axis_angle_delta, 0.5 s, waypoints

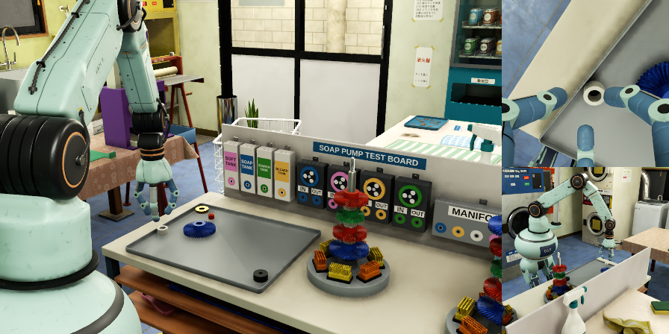R 450 247 813, -1 0 -100, 15 -99 0, 41, tips 0 -28 147, 25 14 147, -25 14 146. Base. Camera -434 -653 1359, 78 53 -33, 56 -83 -2

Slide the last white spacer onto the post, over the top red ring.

position: 0.0 -0.1 -3.9; rotation: 0.28 -0.96 -0.05 0.7; gripper: 4.1; thumb: 0.0 0.1 0.0; index: 0.0 0.0 0.0; middle: 0.0 0.0 0.0
base: 0.0 0.0 0.0
